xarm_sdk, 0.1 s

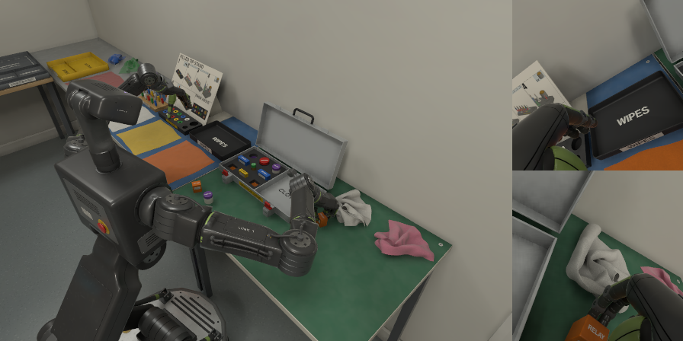R 518 -408 39, -1 0 -100, 88 -48 0, 23, tips 15 28 124, 24 67 125, 6 66 126, -10 41 57, -21 41 52. L 514 300 246, 0 0 -100, -100 0 0, 96, tips 15 12 123, 21 -106 124, 4 -106 125, -13 -107 122, -28 -104 102. Base. Camera -298 -767 937, 61 49 -62, 61 -79 -2
right.set_servo_cartesian([517.5, -407.9, 39.5, -179.9, 0.4, 61.5])
right.set_gripper_position(206)
right.move_thumb(15.2, 28.3, 124.3)
right.move_index(23.6, 67.0, 125.2)
right.move_middle(6.0, 66.2, 125.6)
right.move_ring(-10.1, 41.2, 57.0)
right.move_little(-21.4, 40.6, 51.7)
left.set_servo_cartesian([514.1, 300.0, 246.3, 179.9, 0.0, -90.0])
left.set_gripper_position(850)
left.move_thumb(15.0, 12.0, 123.1)
left.move_index(21.1, -105.6, 124.2)
left.move_middle(4.0, -106.2, 125.3)
left.move_ring(-12.6, -106.9, 121.5)
left.move_little(-28.2, -104.4, 102.2)
base.move(0.0, 0.0, 0.0)

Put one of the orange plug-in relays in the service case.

right.set_servo_cartesian([517.3, -407.8, 44.9, -179.8, 0.4, 61.7])
right.set_gripper_position(78)
right.move_thumb(16.0, 41.6, 120.6)
right.move_index(22.9, 60.9, 123.7)
right.move_middle(6.3, 59.1, 122.9)
right.move_ring(-10.6, 41.7, 56.7)
right.move_little(-21.1, 40.9, 51.4)
left.set_servo_cartesian([513.9, 299.9, 246.4, 179.9, 0.0, -90.0])
base.move(-0.2, -0.1, 0.0)
